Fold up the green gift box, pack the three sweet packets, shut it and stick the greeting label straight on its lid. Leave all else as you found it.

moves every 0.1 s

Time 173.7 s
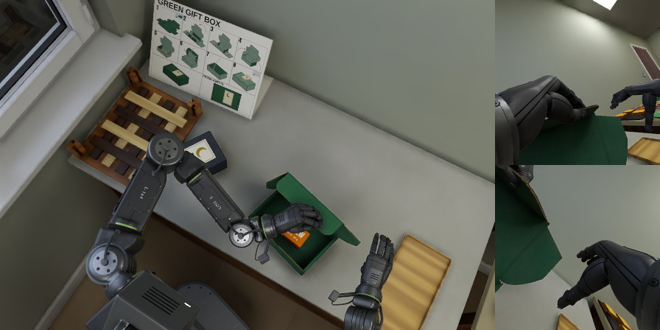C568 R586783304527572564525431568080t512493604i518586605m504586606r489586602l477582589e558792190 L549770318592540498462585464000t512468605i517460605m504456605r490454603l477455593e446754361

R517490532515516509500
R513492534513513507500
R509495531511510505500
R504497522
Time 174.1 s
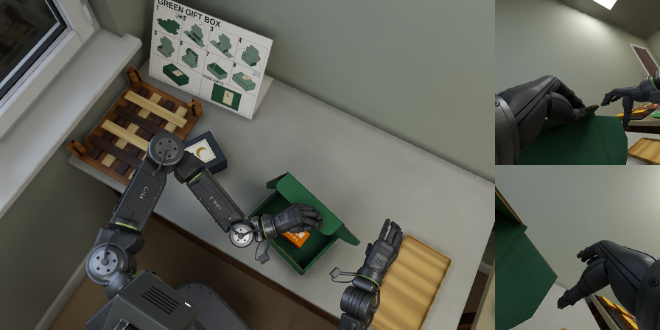C568 R591781316531564570542424550080t512493604i518586605m504586606r489586602l477582589e553804207 L549770318592540498462585464000t512468605i517460605m504456605r490454603l477455593e446754361

Lt506466480i498519489l501502499
R500499504501502500500
R499499501
L499501499
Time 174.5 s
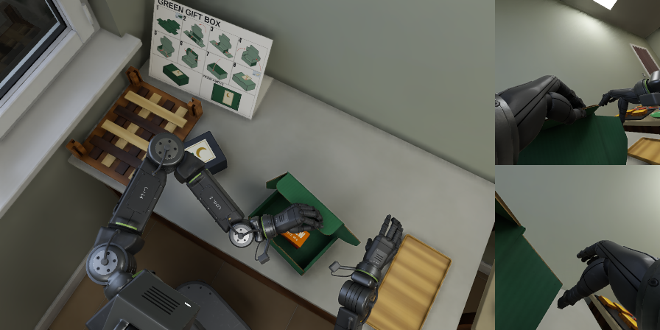C568 R591780318532563571544424548080t512493604i518586605m504586606r489586602l477582589e551807211 L549770318592540498462585464000t512468604i518460605m504456605r490454603l477454592e446754361

hold
R497499500
R494499501
R489499500
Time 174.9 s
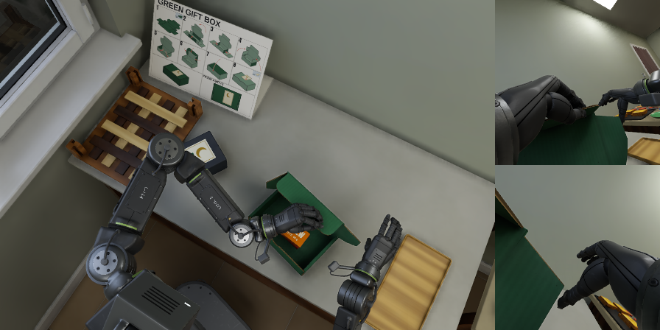C568 R591780318533563571543424548080t512493604i518586605m504586606r489586602l477582589e551807212 L549770318592540498462585464000t512468604i518460605m504456605r490454603l477454592e446754361

R485500497
R482500494e493505495
R481499492e493505493
R479499491e492506493
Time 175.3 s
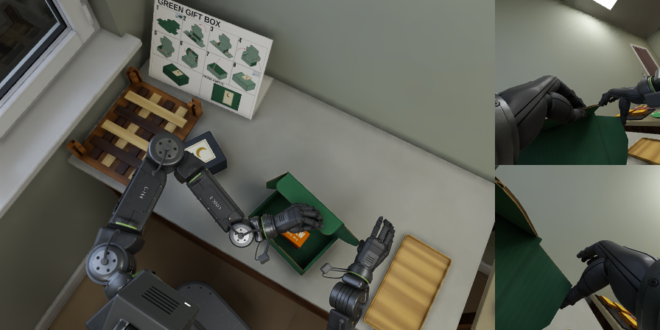C568 R585780316533563571543424548080t512493604i518586605m504586606r489586602l477582589e548809211 L549770318592540498462585464000t512468604i518460605m504456605r490454603l477454592e446754361

R476500490e490508493
R472500491t502500500e488510495 Lt507466480r500502500l500502499
R470501493e486511497
R470502497t505500501e486512501
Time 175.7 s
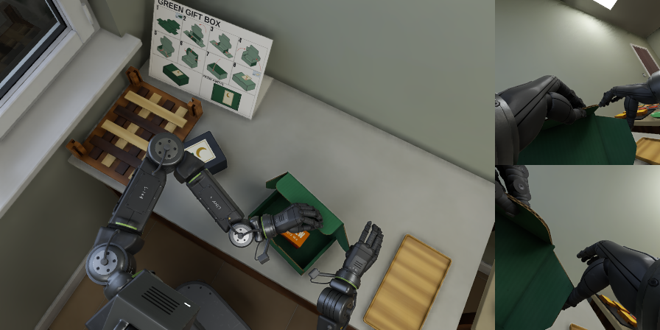C568 R578780313533563571543424548080t509493604i518586605m504586606r489586602l477582589e545811208 L548770318592540498462585464000t512468604i518460605m504456605r490454603l476454592e446754361

R471502500e486511505
R473502504t506501501e486511509
R476501507t506502501e487510513
R481501508t506502501e490508513
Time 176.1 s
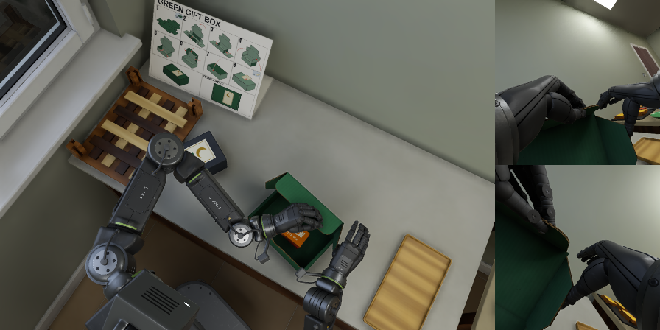C568 R570781313532563571543424548081t512492604i518586605m504586606r489586602l477582589e541815210 L548770319592540498462585464000t512468604i518460605m504456605r490454603l476454592e446754361

Re493505509
R494500503 Li497520489r500503499l501501500
hold
hold
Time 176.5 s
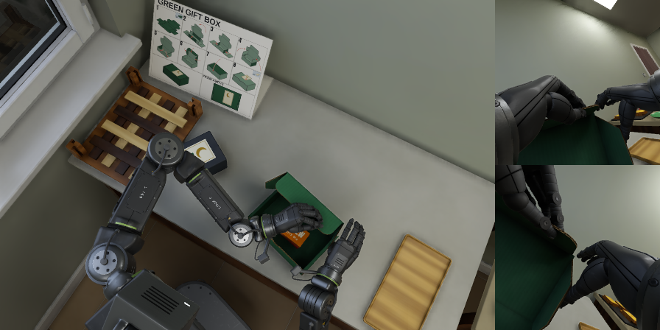C568 R567781315532563571543424548080t514493604i518586605m504586606r489586602l477582589e539816212 L548770319592540498462585464000t512468604i518459605m504456605r489454603l477454592e446754361

hold
R492499504501497500500t502501500
R486499508502493499500
R483499512502493499500t502500500
R484499514
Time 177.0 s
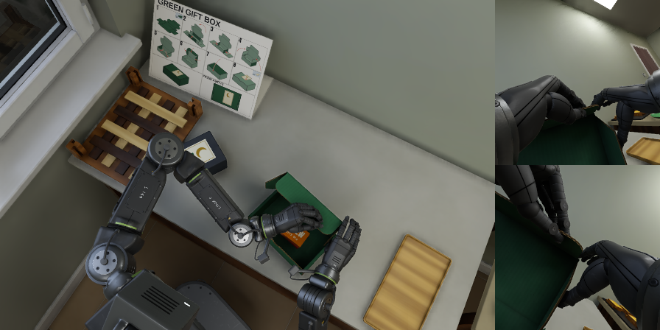C568 R564781317529562573540423549079t512494604i518586605m504586606r489586602l477583589e539816212 L548770319592540498462585464000t512468604i518459605m504456605r489454603l477454592e446754361

R487499513
R491499511
R498499501
R507499490
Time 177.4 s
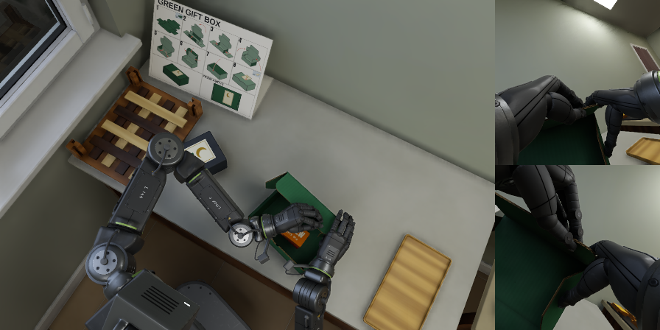C568 R560781321528561574539422550080t512494604i518586605m504586606r489586602l477583589e538817216 L548770319592540498462585464000t512468604i518459605m504456605r489454603l477454592e446754361

R518500482500504501500
R527501479499507501500t504500500e509494483
R531500481e511492484
R531499484499504500500t501500500 Lt505473487i498516492m500506497l500501500
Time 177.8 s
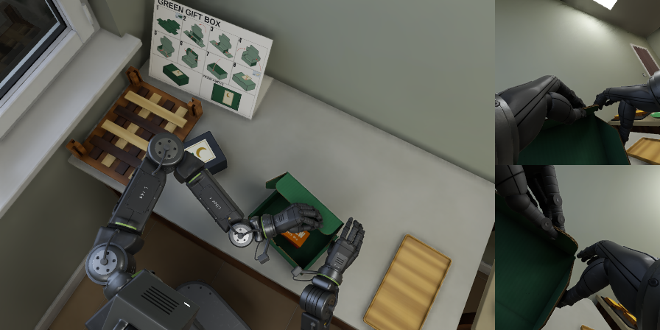C568 R568781315531562572542423548080t515493604i518586605m504586606r489586602l477583588e541815210 L548770319592540498462585464000t512468604i518459605m504456606r489454603l477454592e446754361

R522499489t499500500 Lt502490497i499506498m500502499r500501500l500501500
Rt497500500 Lt500501500i500499500m500499500r500499500l500499500
R504499497 Lt500501500m500499500r500499500l500498500
Rl500502499 Lt500501499i501496501m500498500r500498500
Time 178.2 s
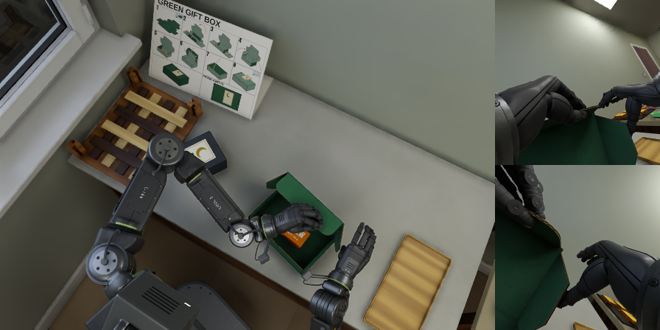C568 R574781312532562571543423548080t513493604i518586605m504586606r489586602l477583588e543813207 L549770318592540498462585464001t511471605i518459605m504455605r489453603l477453592e446754361

Lt501501499m500497500r500497500l500497500
Rl500502499 Lt501503499i500490500m500494500r500494499l500494500
Lt501509500i500482499m500490500r501494499l499490499
Lt501507500r500493499l500492499
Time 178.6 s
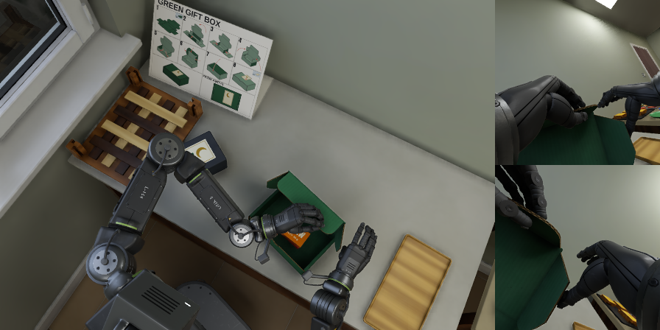C568 R574781312532562571543423548080t513493604i518586605m504586606r489586602l477585588e543813207 L549771318592540498462585463008t512474604i518454606m504451605r489449603l477448593e446754361

Lt500503500i500492500l500495499
hold
Ll500499500
L498500499t500502500i500498500m499497500r500497500l500497500
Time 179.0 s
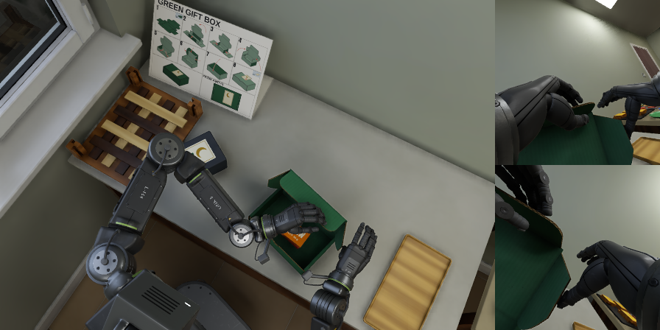C568 R574781312532562571543423548080t513493604i518586605m504586606r489586602l477585587e543813207 L549771318592540497462585463022t512478604i518443605m504444605r489443602l477441591e446754361

L491500497498501500500t500508500i500492500m499491500r500492500l500492500
L482500496495501502500t500508500r500492500
L473497497492501505500l500494500
L468495499490501509500t500501500i500499500m500499500r500499500l500499500
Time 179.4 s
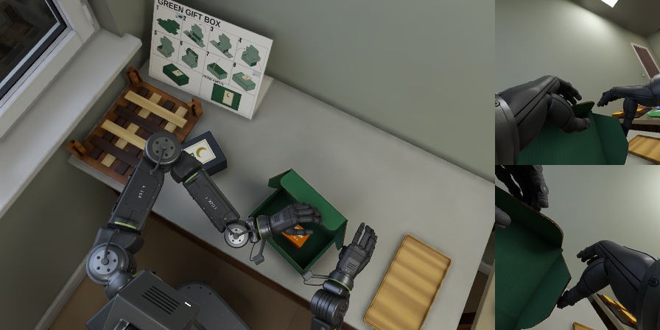C568 R574781312532562571543423548080t513493604i518586605m504586606r489586602l477585587e543813207 L544771317591542495460582460038t512486604i518435605m503435606r489434602l477434592e443754362

L469493505493503510500t500505500i500495500m500495500r500495500l500495500e466481508
L472494512496505511500t500511500i500490500m500489500r500492500l500492500
L472493521500508514500t500516500i500485500m500485500r500485500l500489498
L468494528501510516500t501516500i500484500m500484499r500487500l500489497
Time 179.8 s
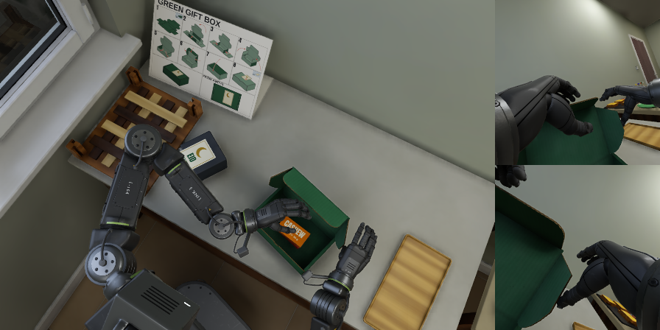C568 R574781312532562571543423548080t513493604i518586605m504586606r489586602l477585587e543812207 L535769320584552488448574457058t512496605i518425606m503425606r489425603l477425591e431748364

L462493536503511518500t500511500r500490500l500492497e429468496
L458493541504510517500r500494500l500495498e427469490
L457495545506507515500m500498500l500497498
L458498547508503511500
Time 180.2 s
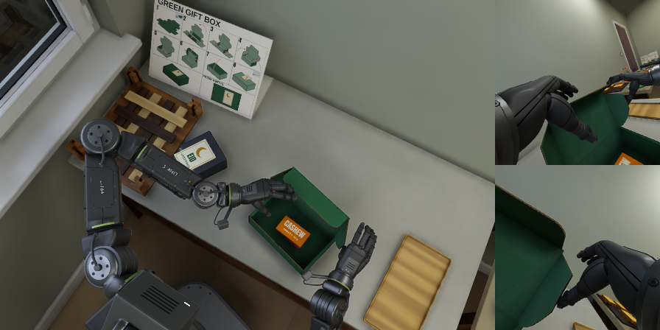C568 R574781312532562571543423548080t513493604i518586605m504586606r489586602l477585587e543813207 L522768333571568482430564467080t512507604i518414605m503414605r489414603l477417588e407738362

L463503549510497507500
L469509549512492503500
L482514544512487500500
L494518538511483498500
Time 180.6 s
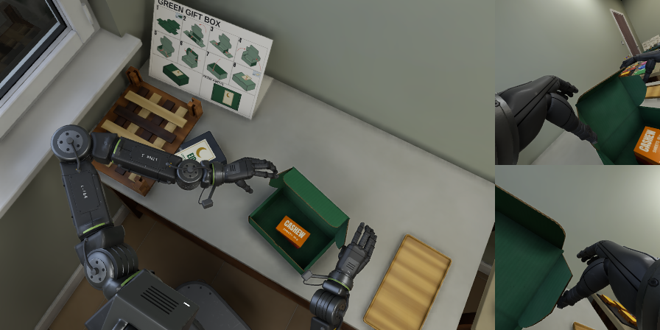C568 R574781312532562571543423548080t513493604i518586605m504586606r489586602l477585587e543813207 L512770347568573492428563470080t512507604i518414605m503414605r489414603l477417588e392740358

L505519529509480496500
L513519523508479494500
L518519518507479492500
L521518515507480491500
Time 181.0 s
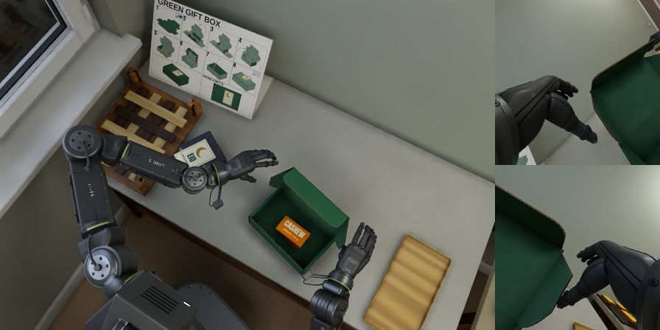C568 R574781312532562571543423548080t513493604i518586605m504586606r489586602l477585587e543813207 L514777359570569517440570462080t512507604i518414605m503414605r489414603l477417588e398744361

L521515509505484492500
L520510504504489494500
L514505500
hold
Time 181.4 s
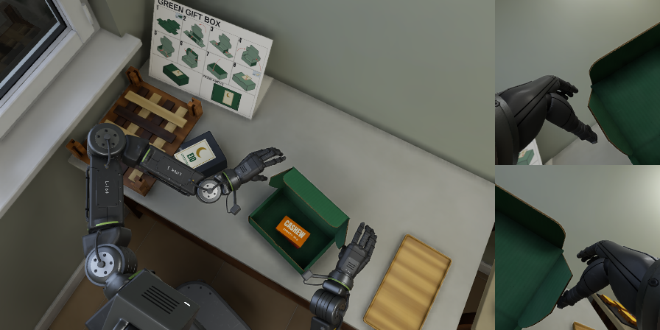C568 R574781312532563571543423548080t513493604i518586605m504586606r489586602l477585587e543813207 L520781362571563531451576457080t512507604i518414605m503414605r489414603l477417588e410748364

L502500499
hold
hold
Le499506500
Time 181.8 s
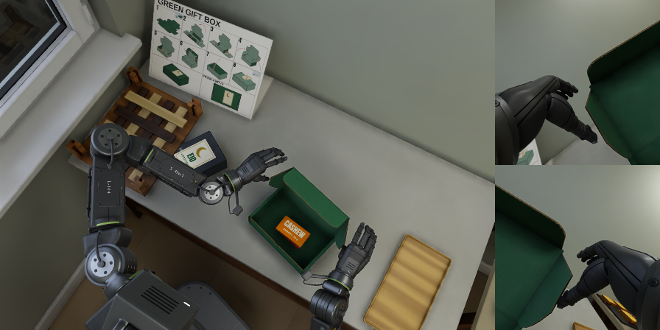C568 R574781312532562571543423548080t513493604i518586605m504586606r489586602l477585587e543813207 L521781362571562532452577457080t512507604i518414605m503414605r489414603l477417588e411748364

Re500500502 Le495520500
Le491532498
Le490541496
L499499500500499500500e490542495
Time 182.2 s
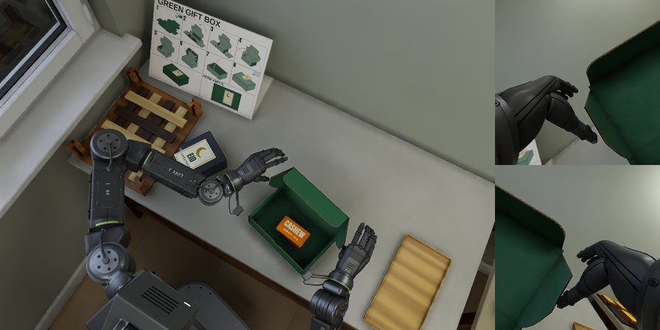C568 R574781312532562571543423548080t513493604i518586605m504586606r489586602l477585587e543813207 L521781362571563532452576457080t512507604i518414605m503414605r489414603l477417588e409756363

Le492543493
Le494543491
Le495544489
Le496544487
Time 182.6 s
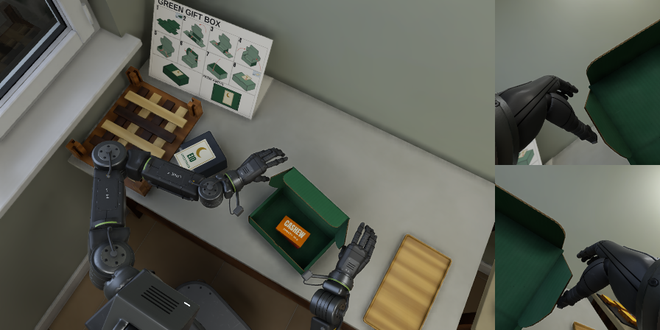C568 R574781312532562571543423548080t513493604i518586605m504586606r489586602l477585587e543813207 L521781362571563532451576457080t512507604i518414605m503414605r489414603l477417588e406770361

Le497544485
Le500546482
Le502548479
Le504550475
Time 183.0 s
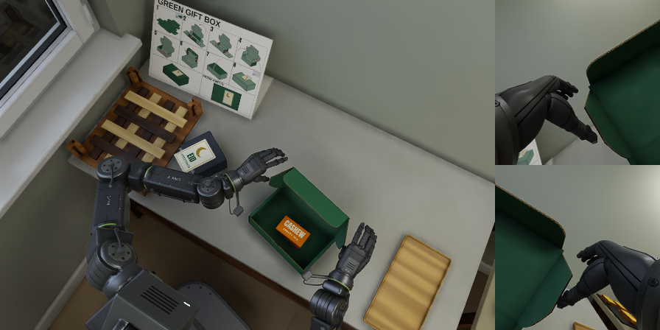C568 R574781312532562571543423548080t513493604i518586605m504586606r489586602l477585587e543813207 L521781362571563532451576457080t512507604i518414605m503414605r489414603l477417588e406784356

Le507550472
Le506538477
hold
L499500500
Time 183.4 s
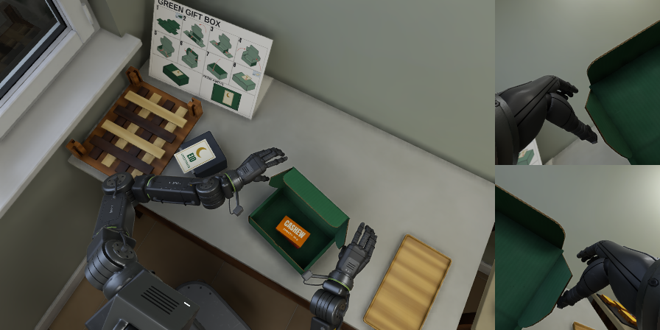C568 R574781312532562571543423548080t513493604i518586605m504586606r489586602l477585587e543813207 L521781362571563532452576457080t512507604i518414605m503414605r489414603l477417588e408797348

hold
L499499500
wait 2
Re511491494
Re523479486
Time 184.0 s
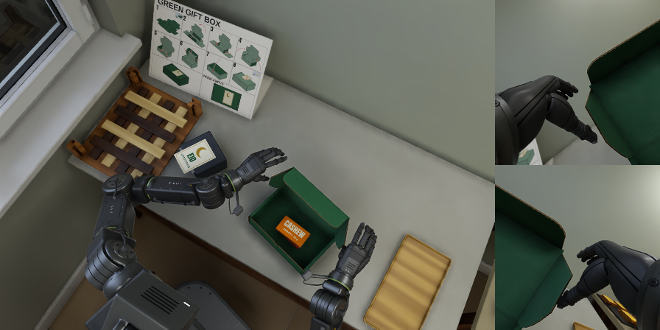C568 R574781312532562571543423548080t513493604i518586605m504586606r489586602l477585587e543813207 L521781362571563532452576457080t512507604i518414605m503414605r489414603l477417588e408798348

Re532469481
R499500499e534462480
Re532461482
hold
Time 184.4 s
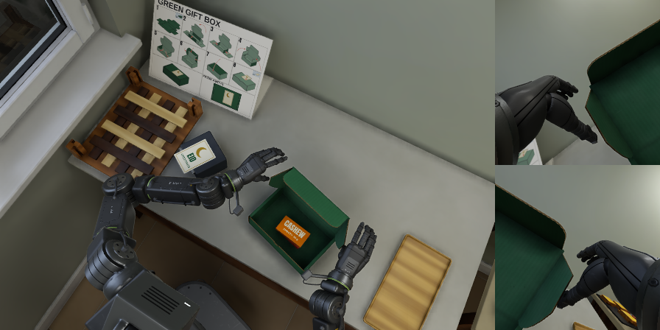C568 R573781313532562571543423548080t513493604i518586605m504586606r489586602l477585587e554802201 L521781362571563532452576457080t512507604i518414605m503414605r489414603l477417588e408798348

hold
R500499499
hold
hold
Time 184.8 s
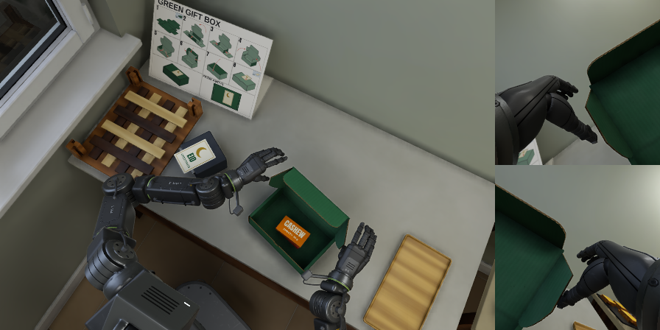C568 R574781312532562571543423548080t513493604i518586605m504586606r489586602l477585587e556798199 L521781362571563532452576457080t512507604i518414605m503414605r489414603l477417588e408798348

hold
Le499496503
Le497484511
L500499499e495472518
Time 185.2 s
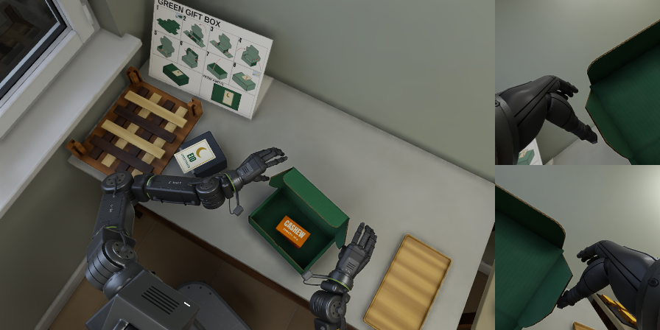C568 R574781312532562571543423548080t513493604i518586605m504586606r489586602l477585587e556798199 L521781362571563532452577457080t512507604i518414605m503414605r489414603l477417588e408796349

Le494464521
Le495461521
Le496461519
Le497470514
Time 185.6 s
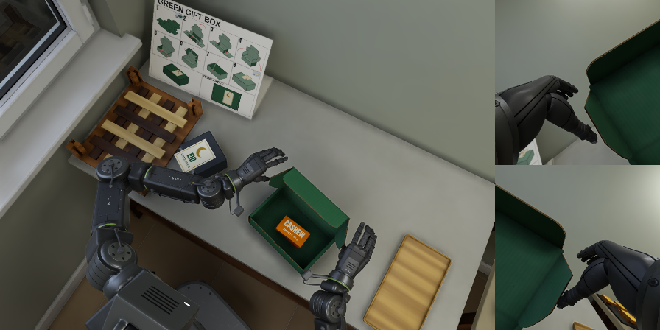C568 R574781312532562571543423548080t513493604i518586605m504586606r489586602l477585587e556798199 L521781362571562532452577457080t512507604i518414605m503414605r489414603l477417588e406784356

L498499500
hold
hold
hold
hold
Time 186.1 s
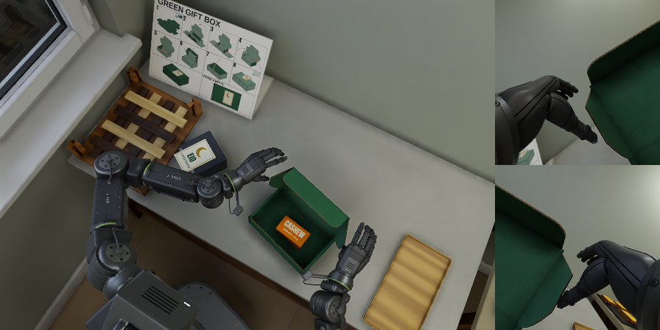C568 R574781312532562571543423548080t513493604i518586605m504586606r489586602l477585587e556798199 L521781362571563532452576457080t512507604i518414605m503414605r489414603l477417588e405780358

R504496503 L507495502500501500500
R507493506500501500500 L514492504
R502492510 L516492505
R493495512 L513495502
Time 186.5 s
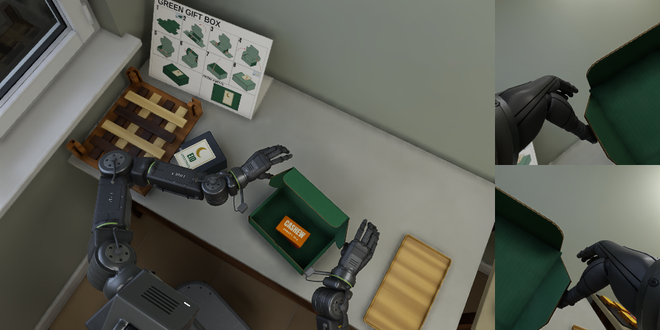C568 R575780314533563571543423548080t513493604i518586605m504586606r489586602l477585587e557798202 L524780364571563532452576457080t512507604i518414605m503414605r489414603l477417588e409780358

R483498510e499506515 L508498493
R478501507 L504500485
R482501503 L502501485
L500501490t501500500
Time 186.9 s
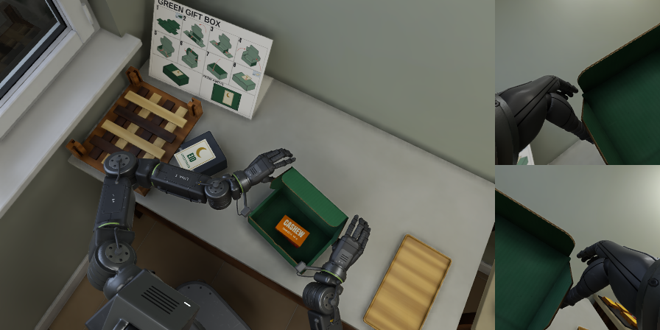C568 R569780317533563571543423548080t512493604i518586605m504586606r489586602l477585587e556800206 L527780360571563532452576457080t512507604i518414605m503414605r489414603l477417588e412781358

L500500495
hold
hold
Lt502501500
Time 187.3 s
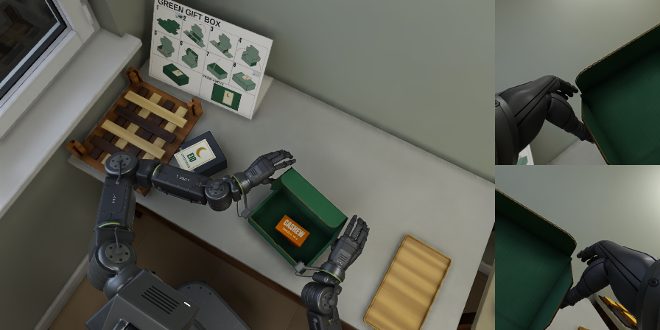C568 R569780317533563571543423548080t512493604i518586605m504586606r489586602l477585587e556800206 L527780360571563532452576457080t512506604i518414605m503414605r489414603l477417588e412782358

hold
R499499500500499500500 L500500499500501500500
R497501502498496503500 L501501500498504503500
R496502505495491505500t501500500 L502502500495507505500e497485505
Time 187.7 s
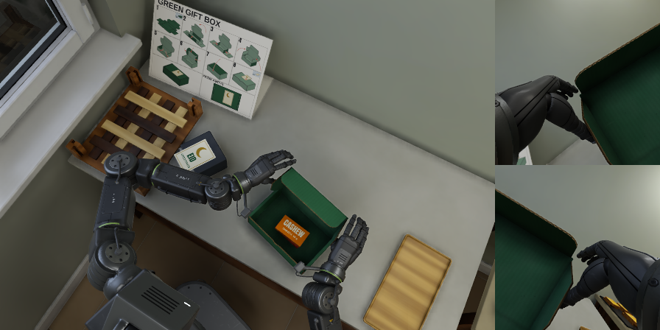C568 R568780318530564571543425550080t512493604i518586605m504586606r489586602l477585587e556800206 L527780360571564529449575458080t513507604i518414605m503414605r489414603l477417588e412781358

R495504507493488507500 L504503499493511507500
R495504507492486507500 L505503497493513508500
R494504506492486508500 L505504495493514508500
R494504505492486508500 L505504494493514508500
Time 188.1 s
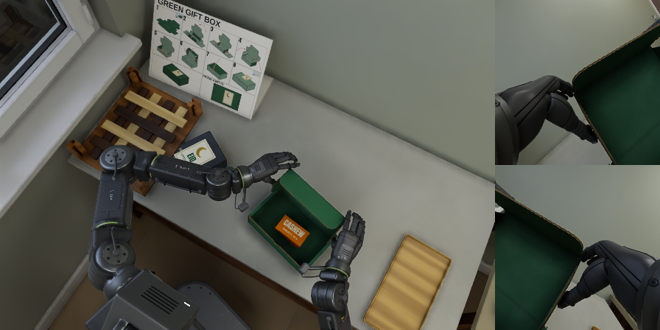C568 R566782320514572568540433562080t512493604i518586605m504586606r489586602l477585587e561793205 L529782358568572514437567460080t513507604i518414605m503414605r489414603l477417588e411775360

R494505504492485508500 L504505493492515508500
R494506504492485507500t502500500 L503504494493515508500
R494506503493484507500 L502505493493516507500
R493506503493484507500 L502505493493516507500
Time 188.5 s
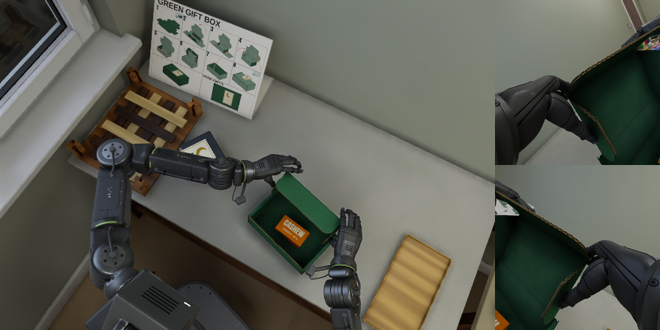C568 R564784321497578562533442575080t512493604i518586605m504586606r489586602l477585587e565785205 L530784356562578497425558467080t513507604i518414605m503414605r489414603l477417588e411768362

R493506502493483506500 L502506492494516507500
R493506501493483506500t502501500 L501507492494517507500
R492507500493483505500t502502500 L500508491495518507500
R491508500494482505500 L499508491495518507500
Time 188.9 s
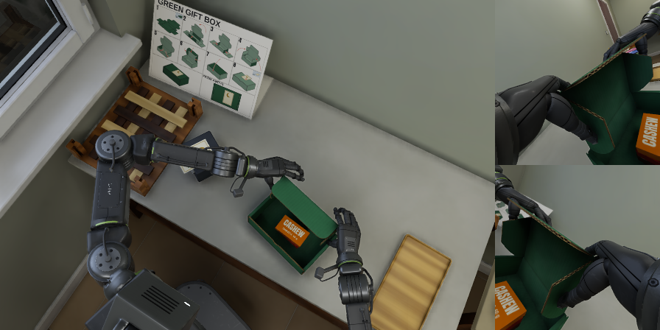C568 R561787321481583553521451584080t513493604i518586605m504586606r489586602l477585587e568778205 L530787352553583480415549480080t513507604i518414605m503414605r489414603l477417588e412759364

R490510499494482505500t502504501 L498509492496517507500
R489511498493481504500 L498509492496517507500e511494501
R488512498493481503500 L497511489497518507500e512512501
R487514497493480502500t501502500e501504516 L496513487497520507500e513521499
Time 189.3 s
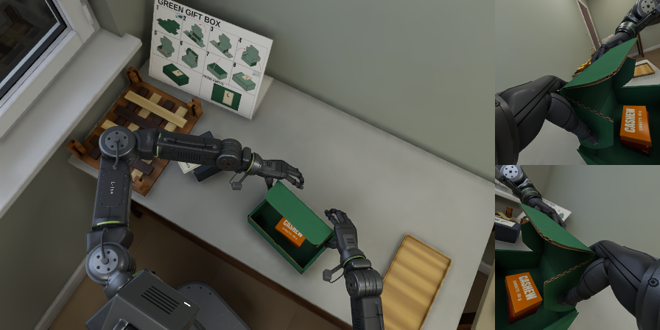C568 R557791321467585541505458591078t514495604i518586605m504586606r489586602l477585587e569775208 L529791350541586468409541495080t513508604i518414605m503414605r489414603l477417588e416754364

R486516496493479502500e500507517 L495516485499521507500e515523499
R486517495493479501500 L495518485500522507500t501499500e518519499
R486520495493478499500 L494521485501522507500
R486521495494479497500 L494521486502521506500t500498500
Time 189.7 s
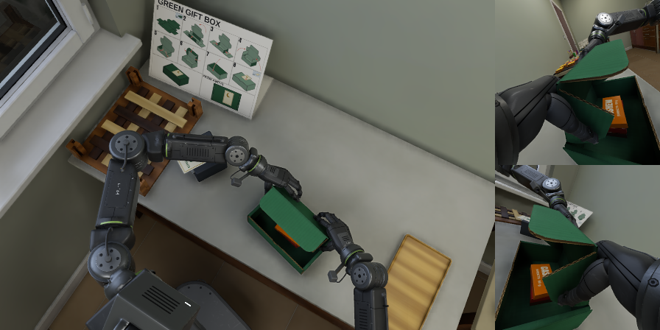C568 R553797319459588525483466592077t514496604i518586605m504586606r489586602l477585587e569777213 L527797345524588460407534518080t514508604i518414605m503414605r489414603l477417588e421760364

R489519494499485494500 L493519488506515501500
R491516493504492491500t500501500 L493515491509509495500
R494510494505497492500 L494510494
Ri500497501 L496505496505501496500i500502500
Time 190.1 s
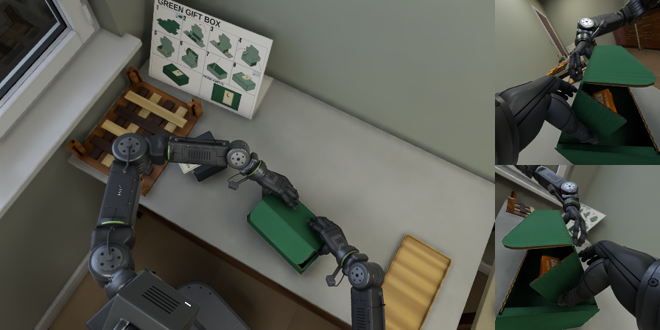C568 R551802317464590524471465589078t514496604i518588605m504586606r489586602l477585587e568780214 L525802342523590464411535530080t513507604i518413605m503414605r489414603l477417588e422763364

Rt499501501
R499501500 Lt500497500
Ri500496501 L500500500500500500500i500503501
Rt500503500 Lt500496500
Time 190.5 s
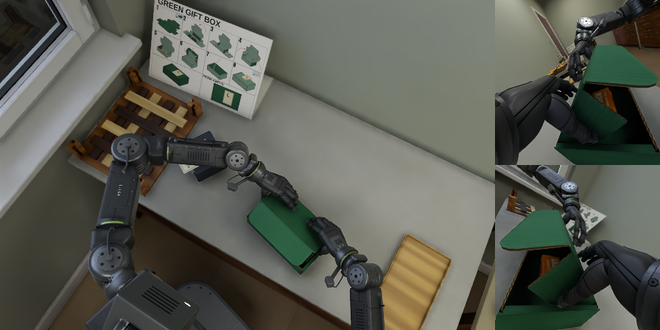C568 R551802317465590524471465589079t513494604i518587605m504586606r489586602l477585587e568780213 L525802342524590465411535530080t513506604i518413605m503414605r489414603l477417588e421764364

Lt500496501i499504501
Ri500496501 Li499504501
Ri500495501 Lt500496501
Lt500497501
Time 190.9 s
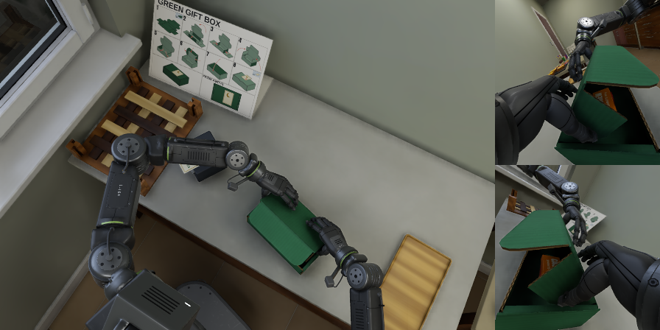C568 R551802317465590524471465589078t513495604i518587605m504586606r489586602l477585587e568780213 L525802342524590465411535530078t513505604i517414605m503414605r489414603l477416588e421764364

Ri500495501 L500501499
Li500504501
Ri500494501
hold
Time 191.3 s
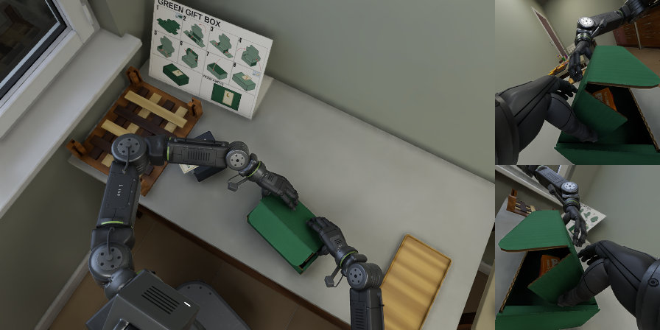C568 R551802317465590524471465589078t513495604i518586605m504586606r489586602l477585587e568780213 L525802342524590465411535530078t513505604i518414605m503414605r489414603l477416588e421764364

Ri499495502 Lt499497500
Ri499495502
Rt499502500
L500500500
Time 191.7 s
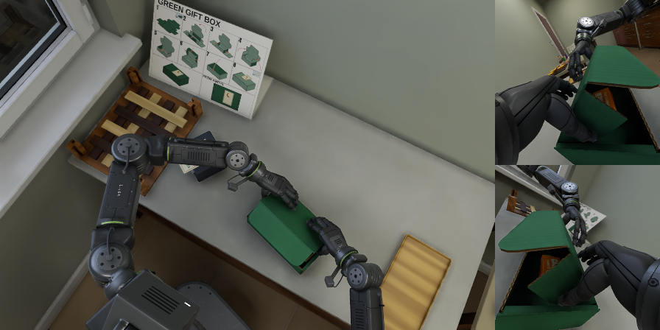C568 R551802317465590524471465589077t513496604i518586605m504586606r489586602l477585587e568780213 L525802342524590465411535530078t513505604i518414605m503414605r489414603l477416588e421764364

R500497499
R501493497i500495501
R501481491499502502500t500501500
R498465482498506505500i500496501
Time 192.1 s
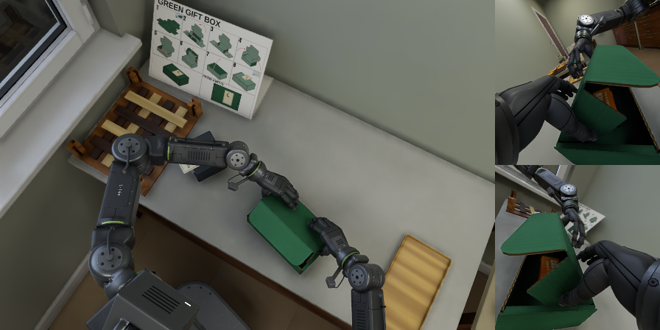C568 R551799316464590524472465589074t512497604i517581606m504586606r489586602l477585587e569779213 L525802343524590465411535530077t513504604i518414605m503414605r489414603l477416588e421764364

R494455476496511509500i500501500
R490454473494515512500t501498501i500504499 Li499504501
R486460477493517515500t500506501i500499499m500496500r500495500l500496502e503476473 Li499505501
R482468483493518516500t500506500 Li499506502
